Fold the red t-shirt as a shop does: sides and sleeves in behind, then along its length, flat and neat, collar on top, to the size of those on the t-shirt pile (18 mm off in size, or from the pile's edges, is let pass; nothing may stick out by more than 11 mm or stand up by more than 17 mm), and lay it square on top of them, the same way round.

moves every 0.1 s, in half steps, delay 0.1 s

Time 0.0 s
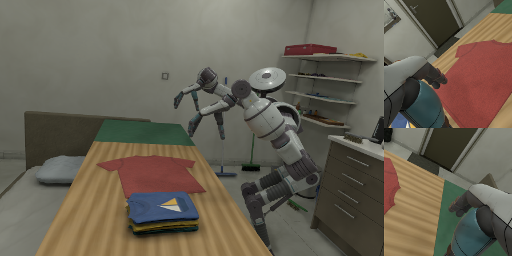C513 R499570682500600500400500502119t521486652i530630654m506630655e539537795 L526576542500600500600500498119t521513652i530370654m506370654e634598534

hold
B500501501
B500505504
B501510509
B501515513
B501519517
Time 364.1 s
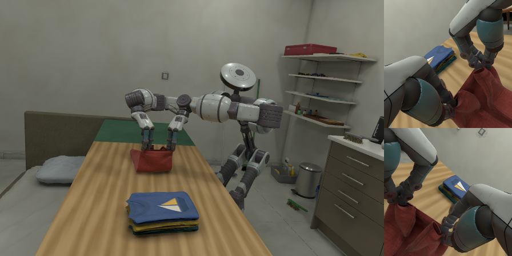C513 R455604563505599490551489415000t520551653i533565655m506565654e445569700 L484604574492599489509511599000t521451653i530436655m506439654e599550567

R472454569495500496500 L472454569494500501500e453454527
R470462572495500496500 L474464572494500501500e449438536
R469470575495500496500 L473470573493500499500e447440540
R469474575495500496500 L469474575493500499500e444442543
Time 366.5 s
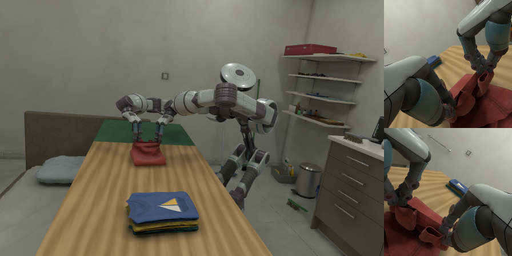C513 R432615620517595473549468419000t520551653i533565655m506565654e434585761 L461614631490594468508532594000t521451653i530436655m506439654e549536602

hold
R499494503 L499496503
R497488506503500501500 L498490505
R495482512 L497482511503500501500
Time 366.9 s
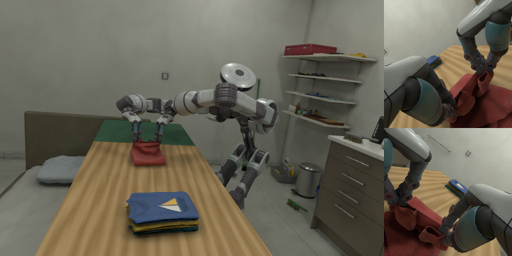C513 R432614620517595472549467419000t520551653i533565655m506565654e434585762 L461614631490594468508532594000t521451653i530436655m506439654e549536602

R495480515504500502500 L495480515504500500500e499486507
R494482517504500502500e499482510 L494480517504500500500
R492482518504500502500 L493482520504500500500
R490486519504500502500 L492484518504500500500
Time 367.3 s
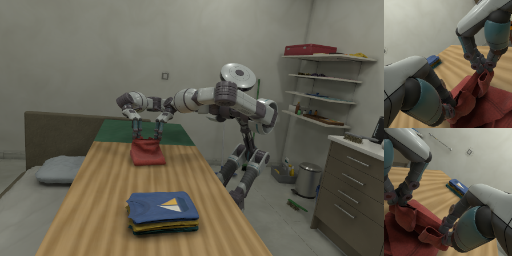C513 R430611623515595474549470418000t520551653i533565655m506565654e434583763 L460611634490595471508530595000t521451653i530436655m506439654e548534603

R492488518505500502500 L490488519504500500500
R492492518505500502500 L492492518504500500500
R493494516 L493496516504500500500
R497496511 L496498509
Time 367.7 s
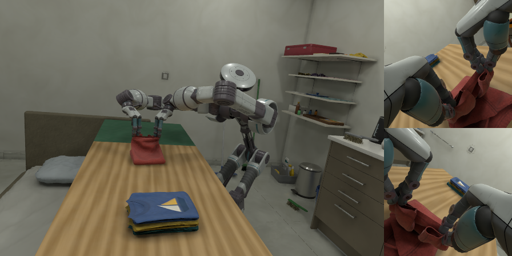C513 R429608627514596477549473417000t520551653i533565655m506565654e434580765 L458608638491596474508527596000t521451653i530436655m506439654e547534605

hold
R500500500
hold
hold
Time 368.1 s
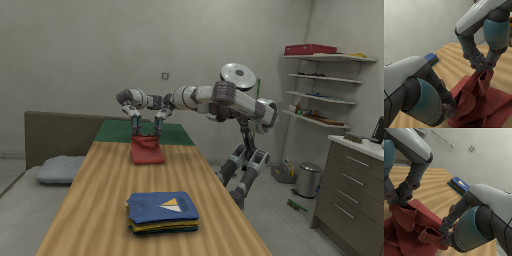C513 R428608628514597478550474417000t520551653i533565655m506565654e434580766 L458608639491596475508526596000t521451653i530436655m506439654e547534605

hold
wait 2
R498506504 L498506505
R496512509 L496512509e489522501
R494520513 L494520513e486538499
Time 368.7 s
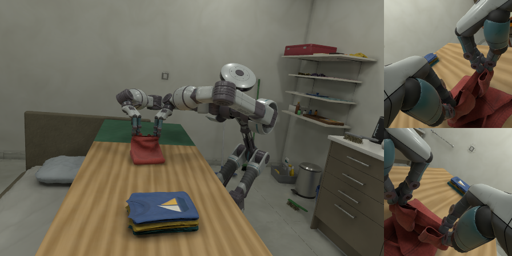C513 R428608628514597478550474417000t520551653i533565655m506565654e434580766 L458608639491596475508526596000t521451653i530436655m506439654e546534605

R495524515 L495524515e482546501
R495528515 L493528516497500499500e480552502
R494530517497500499500e500506509 L494528517e480560502
R492532518 L494532517e481550506
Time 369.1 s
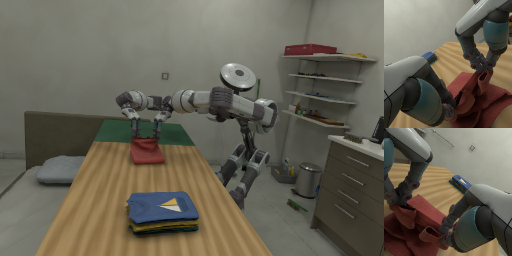C513 R427613631514597478550474417000t520551653i533565655m506565654e435582769 L457613642491596474508526596000t521451653i530436655m506439654e543543605

R490534519 L495536519498500501500
R492536518499500498500 L493536520
R494534517 L494534517498500501500
R495534516497500499500 L495536515498500501500e485534511
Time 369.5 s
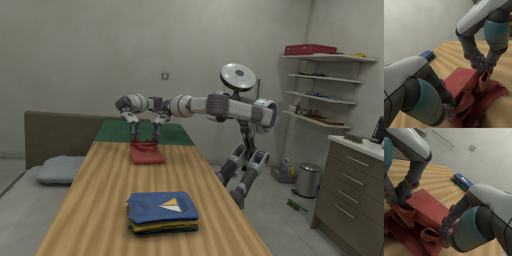C513 R425620635514596476549472418000t520551653i533565655m506565654e435584773 L455620646491596473508528596000t521451653i530436655m506439654e539551607

R495534515 L494534513e487532510
R494532510 L495532512498500501500e489530509
R498530508 L498528508e491524508
R498524505 L498526505
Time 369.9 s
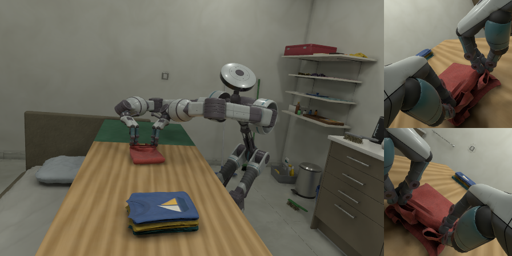C513 R424627637515596475549471418000t520551653i533565655m506565654e436587776 L454627649490596472508529595000t521451653i530436655m506439654e537557609

R498520505 L498520504
R499512503 L499512503
hold
hold
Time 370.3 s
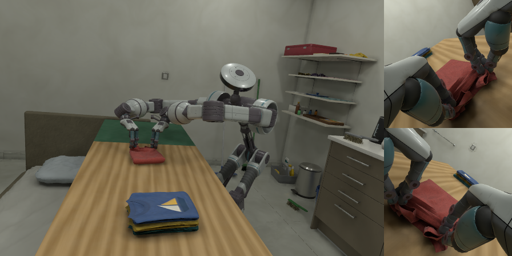C513 R424631638515596475549471418000t520551653i533565655m506565654e437588777 L454631650490595472508529595000t521451653i530436655m506439654e536560610

hold
hold
R498500501503500501500t506536484i495479490m501488494 L499500503503500498500t505465484m501509495
R497498502506500503500t505524489i496487493m501495496 L500500504508500498500t504477490i499516493m501502497
R498498504510500506500t503500497i498504498m500508499 L500498504512500498500t502499497i500497498m500488500
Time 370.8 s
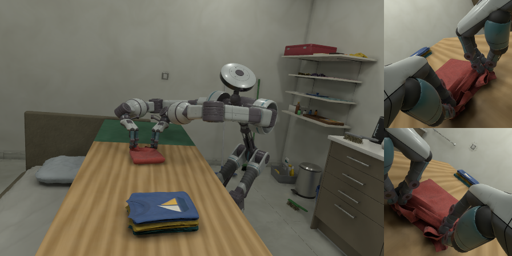C513 R424631639514596476549472418000t520551653i533565655m505565654e437588777 L454631650491596473508528596000t521451653i530436655m506439654e536561610

R498498504513500506500t502483500i497517501m501517500 L500498504513500499500t501515500i500483500m500486500
R498498504514500508500t503480501i498517501m500517501 L501498506513500499500t501518501i500480501m500483501
R498498504514500508500t501482501i498515500m500512501 L501500506515500498500t500516502i500484500m500487502
R498500505514500508500t500493500i499504499m500504500 L500498504516500500500t500506500i500495499m500493501
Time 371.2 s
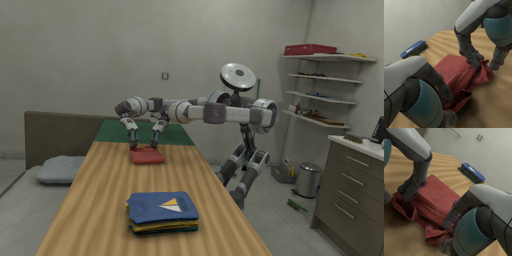C513 R423630640509598485551482416026t522535653i530582655m506582654e436586775 L454631652492598482509519598025t521465653i530418656m506421654e537562607

R498498505513500506500t500499500e496480489 L500498504515500498500t500501500i500500499
R498498505511500507500m500499500 L500498504513500499500
R498498504508500507500t500501500 L500498504511500499500
R498500504506500503500 L500500504509500500500
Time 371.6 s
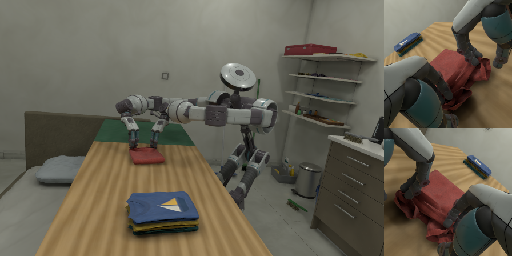C513 R422630641504600493551492415031t522532653i529584654m506584654e435583773 L454630653492599492509508599031t521468653i530416654m506417654e539564604

R498498501505500502500
R497494502504500502500 L499494503504500500500
R498488504505500504500 L498486504506500499500
R500478504506500503500 L498478504509500500500
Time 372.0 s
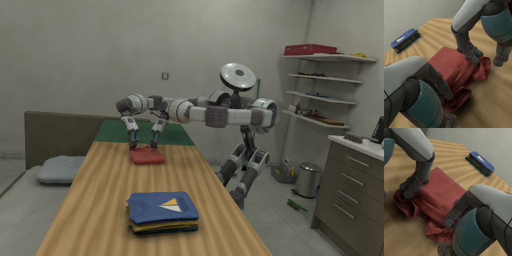C513 R422630642502600496551496414031t522532653i529584654m506584654e435582772 L454630654493600497509504600031t521468653i530416654m506417654e540566603

R501472502507500505500 L498474501509500500500e506486494
R501470497507500505500 L499470498509500500500e506482494
R502468496507500505500 L499468494506500499500e511464491
R503468494506500503500 L500470491506500499500e512450493
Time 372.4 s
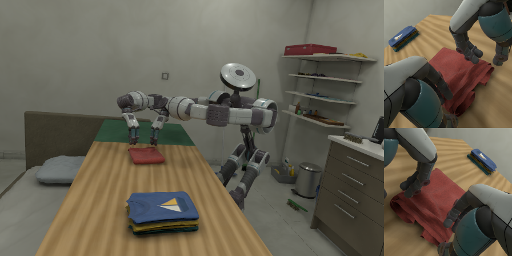C513 R422624642499600501551502414031t522532653i529584654m506583654e434579770 L453624654493600503509498600031t521468653i530416654m506417654e541563602

R502468492506500503500 L499468489506500499500e515438494
R502474492505500502500 L500472491506500499500e515448494
R502478492504500502500 L500478491504500500500e513460495
R502488495 L499486494e506478499
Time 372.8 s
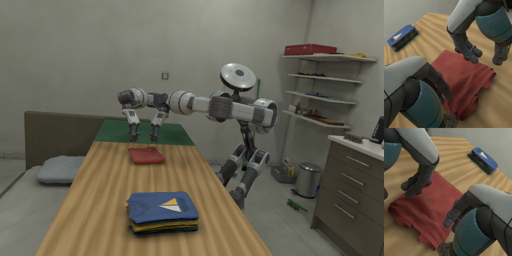C513 R422618641497600505551506414031t522532653i529584654m506583654e434576767 L453618652494600507509494599031t521468653i530416654m506417654e544553601

L499494498e505490497
hold
hold
R505498488502500499500t500501500m500498500 L505500488501498502500t500498500i500501500m500502500e510480494
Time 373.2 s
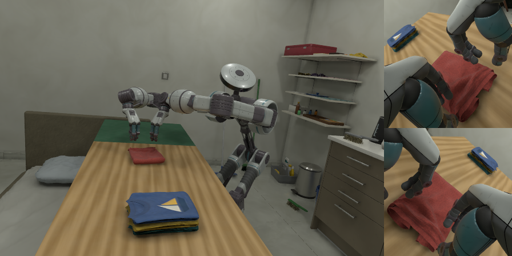C513 R422617641496600506551507414031t522532653i529584654m506583654e434576766 L453617652494600507509493599031t521468653i530416654m506417654e545550601

R512500477505500497500t500503500i501497500m500497500 L509500476502496503500t500497500m500501500e518464492
R518500467505498497500m500498500 L512498464502494503500t501488498i500507499m500504499e528472480
R518500462504498495500t500503500i501500500 L513500458504494502500t500499500i500502500m500501500e527490475
R517502458506500494500t501512498i500495499m500496499 L516502454504494502500t500494498i500504499m500503499
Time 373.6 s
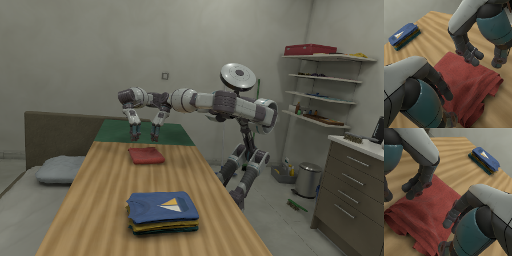C513 R425617636498600508552508415026t522535653i530581654m506581654e433575761 L455617647491599508506492600020t522461652i530421654m506420654e548545599

R521500451508500493500t499500500i499499500m500499500 L515500450503494505500t499504501i500498501m500499501
R526500448508500493500t500505499i499496500m500498500 L515500445504492507500
R527500446508498493500t499494501i500502501m500502500e501494433 L515500441504492507500
R527502443509498495500m500502500e502488427 L517500440503492505500
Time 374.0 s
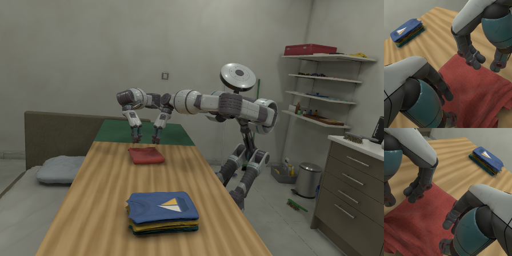C513 R430617626503599514552510415018t522540652i529579654m506579654e433575749 L458617636487599510501490599024t521463653i530419655m506419655e555546592

R528500440510500494500 L517502437503490505500
R530500439509500492500 L516502436504490507500e548504463
R531500437508498493500 L514500432505492509500e551502464
R532502436509496495500 L513500433505492509500
